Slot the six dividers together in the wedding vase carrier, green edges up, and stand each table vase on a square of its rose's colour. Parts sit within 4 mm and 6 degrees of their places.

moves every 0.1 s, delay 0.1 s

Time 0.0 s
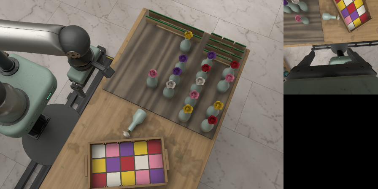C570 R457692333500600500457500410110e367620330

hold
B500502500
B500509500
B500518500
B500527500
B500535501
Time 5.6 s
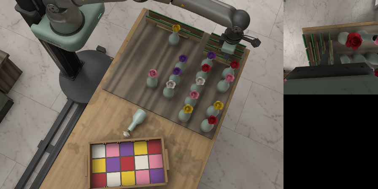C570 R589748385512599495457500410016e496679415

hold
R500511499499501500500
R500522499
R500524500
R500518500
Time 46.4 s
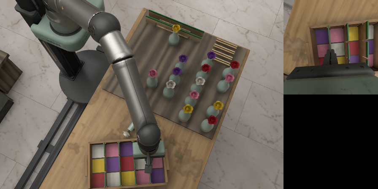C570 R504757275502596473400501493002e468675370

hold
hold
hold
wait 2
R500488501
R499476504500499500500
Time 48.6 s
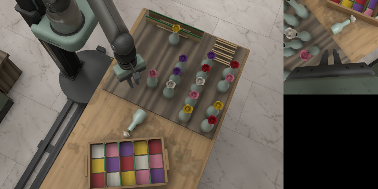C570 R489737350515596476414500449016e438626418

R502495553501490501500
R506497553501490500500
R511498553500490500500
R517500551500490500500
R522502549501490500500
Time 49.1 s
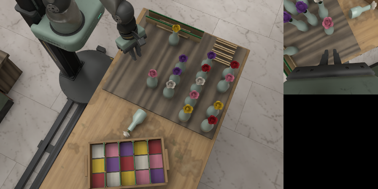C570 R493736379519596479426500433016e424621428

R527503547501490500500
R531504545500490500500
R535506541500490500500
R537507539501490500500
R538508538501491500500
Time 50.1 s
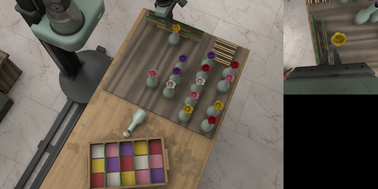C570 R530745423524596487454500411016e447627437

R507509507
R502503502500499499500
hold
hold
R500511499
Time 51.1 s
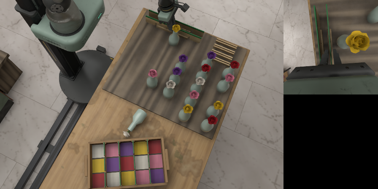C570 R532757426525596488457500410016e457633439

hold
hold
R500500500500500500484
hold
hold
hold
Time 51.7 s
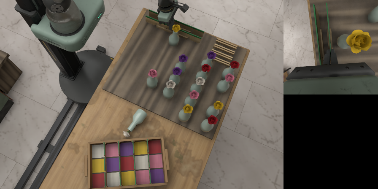C570 R532757426525596488457500410002e458633439

hold
hold
R500487500
R500472500
R499460499500499500500
R500453497500498500500
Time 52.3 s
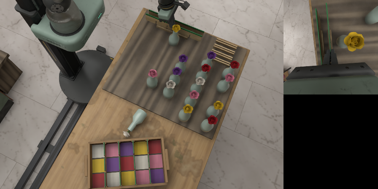C570 R532751426525596488457500410002e454631439

R498449494500498500500
R497448490500498501500
R495450484500497501500
R493452478500496500500
R491456472500497500500
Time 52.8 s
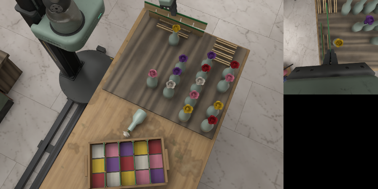C570 R531724421525596489461500408002e437624435

R490461467500497500500
R488467461500496500500
R486472457499496500500
R485478454500496500500
R484482452500496500500
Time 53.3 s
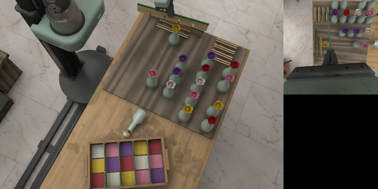C570 R524703402527596491468500405002e425621431

R484485451500496500500
R484488451499496501500
R484492450499496501500
R483494449500496500500
R483496449500496500500
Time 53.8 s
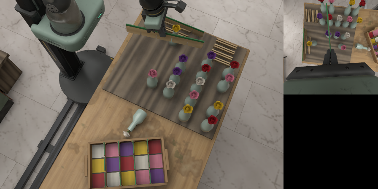C570 R515695375527596493476500403002e425621427

R484499449500496500500
R484502449500496500500
R483505449500496500500
R483508450499496500500
R484511451499496500500
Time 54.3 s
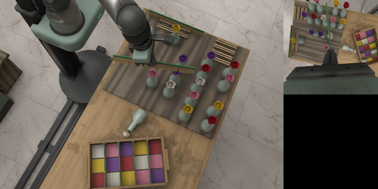C570 R505695347527596496484501401002e433624418

R484514451500496500500
R484517451500496499500e519515471
R484520452500496499500
R485521455499497500500
R485523454499497500500
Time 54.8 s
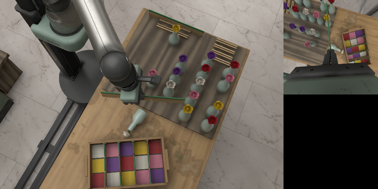C570 R496704320528596499492501400002e443632401

R485524454500496500500
R485525455500496500500
R486525456499496500500
R486526455499497500500
R488528455500497499500
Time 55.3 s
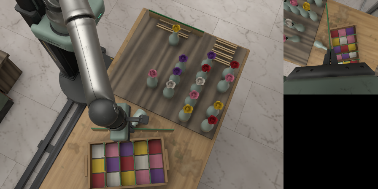C570 R488717295527596500499500400002e447646380

R489530457500496499500
R490532459499497500500
R493534463499498500500
R496534468500498499500
R499529480500498499500
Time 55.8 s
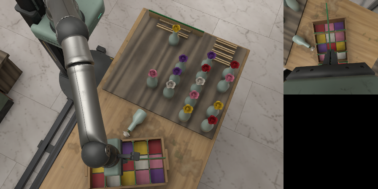C570 R482734271527596502505500400002e444669358

R501521491
R501509497
hold
hold
hold
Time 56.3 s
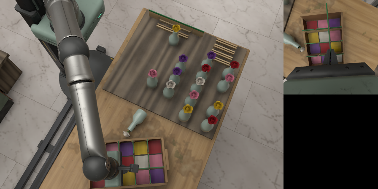C570 R482743266528596502507500400002e443681352

R501502501
R502503501
R502506501
R501509500
R500513500
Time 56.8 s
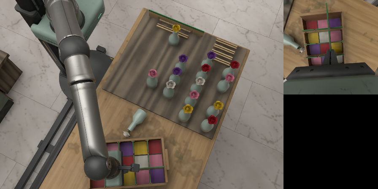C570 R482745266528596502507500400002e444680352

R500516500
R500517500
R500516500
R500515500
R500513501
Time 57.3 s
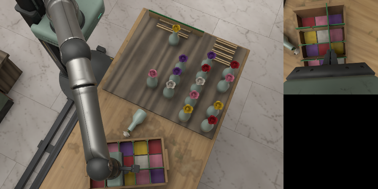C570 R482754266528596502507500400002e444683351

R500508500
R500504500
R500502500
hold
hold
R500501500500500500514
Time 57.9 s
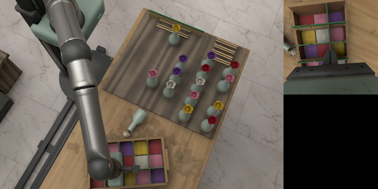C570 R482757266528596502507500400002e445684351

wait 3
R500500500
hold
hold
R500489500
R500478502
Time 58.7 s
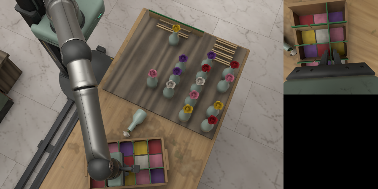C570 R482757266528596502507500400016e445684351

R500477514500501501500e507473515
R501483528500502501500e512458526
R503484541500503502500
R502484549500504503500
R503484552500504503500
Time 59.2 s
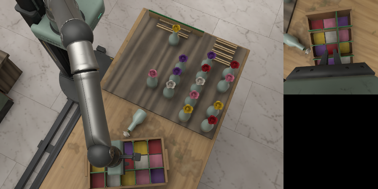C570 R483747277527596501504500400016e448667362

R504485552500504502500
R504486552501504503500
R504486553501504503500
R505486553500504503500
R504486552500505503500
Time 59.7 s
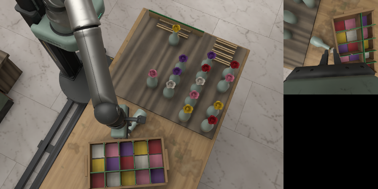C570 R485739306523597499496500400016e449643385

R504487552501505503500
R505487552501504503500e491479540
R506487552501504503500
R508488552501504502500
R509490552501504502500
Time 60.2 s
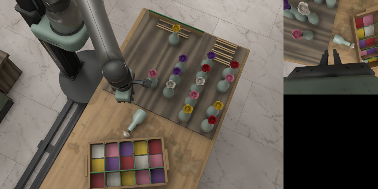C570 R488732335518598497487500401016e443630408

R512491552501504503500
R515492552501504503500
R516493551501505503500
R518494550501505503500
R521496550501504502500
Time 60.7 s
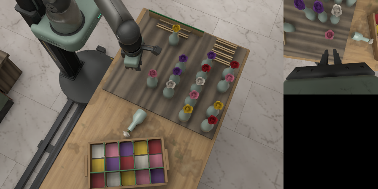C570 R495727364513599497479500402016e434624423

R523498550501504502500
R524499548501504503500
R527500547501504503500
R529501547501505502500
R530503546501505502500
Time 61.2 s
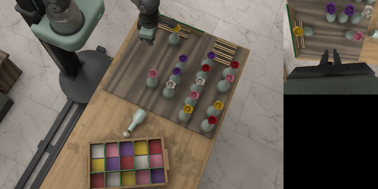C570 R508726391508600497471500404016e434623429

R530505545501504502500
R531507544501504502500
R530509543501504502500e526511516
R530514542501504502500e528513518
R528520541502504501500e530515517
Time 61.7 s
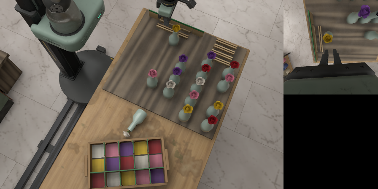C570 R525729416503600498463499407016e446627436

R525530535502504501500e531517515
R520536529501503501500e531518513
R512534518500502501500
R505526507500501500500
R501514501
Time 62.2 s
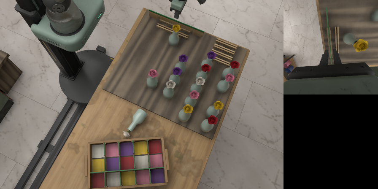C570 R537745433500600499457499410016e462636444

hold
R500500500
hold
R500502500
R499511500
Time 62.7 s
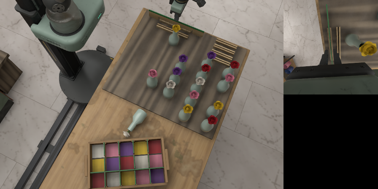C570 R538748433500600500456500410016e464638444

R499521500
R500523500
R500518500
R500510500
hold
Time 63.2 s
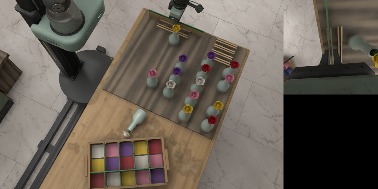C570 R538758433500600500457500410016e469641444

hold
hold
R500500500500500500484
hold
hold
hold
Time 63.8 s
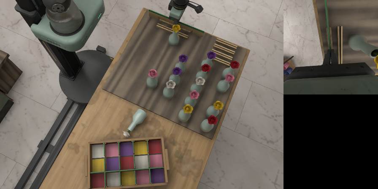C570 R537758433500600500456500410002e469641444

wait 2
R500487500
R500472499
R499459496500499500500
R498453493500498500500
R495451486500497501500
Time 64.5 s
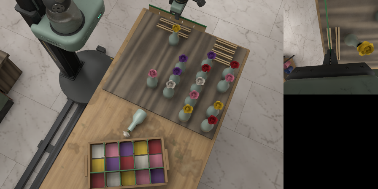C570 R537745432501600500457500409002e463637443

R492452479500496501500
R490456472500496500500
R488460466500496500500
R486466461500496501500
R485472457500496501500
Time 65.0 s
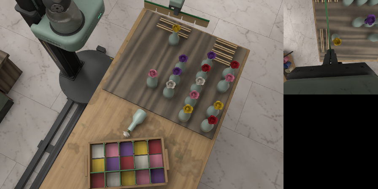C570 R532720418500600500464500407002e450629437

R484477455500496500500
R484480453500496500500
R483483451500496500500
R483486450500496500500
R482488450499495500500
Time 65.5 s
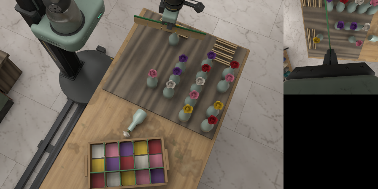C570 R522708392500600501472501404002e444626430

R483491450499495500500
R482494450500496501500
R483497449500496500500e508505487
R482499449500496500500
R482502450499496500500
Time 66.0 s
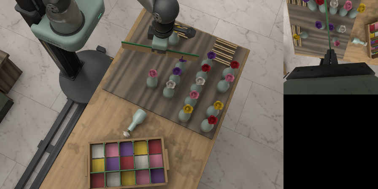C570 R512705364500600501480501402002e444627422

R483506449499496500500
R482509450500495500500
R482512450500495500500
R483515451500496500500
R484518452499496500500
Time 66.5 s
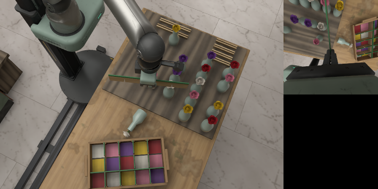C570 R502709336500600501489501401002e450632410

R483520452499496500500
R483521453500496499500
R484522454500496499500
R484523454499496500500
R484523454499496500500
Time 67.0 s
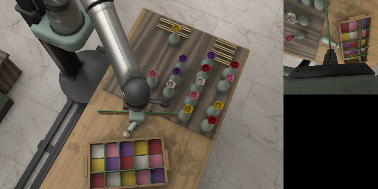C570 R493721310500600501497501400002e454643392

R484525455500496500500e504529465
R484526456500496500500e502532465
R485528457499496500500e498533465
R486530461499496499500e496533467
R491528474
